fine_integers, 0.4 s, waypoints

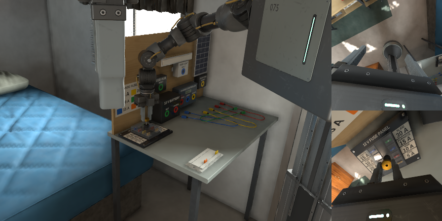R 330 -639 892, 0 0 -100, -95 -31 0, 25. L 564 290 1371, 0 0 -100, 0 -100 0, 110. Base. Camera 581 582 1453, -25 -89 -38, -97 25 5
33027,-63938,89205,25436,-18385,12,2502,56384,28980,137069,31415,-6,-1,11000,0,0,0

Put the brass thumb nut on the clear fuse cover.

32974,-63979,88698,25429,-18390,13,1918,56402,29033,137042,31410,-5,-7,11000,-6,-2,-5
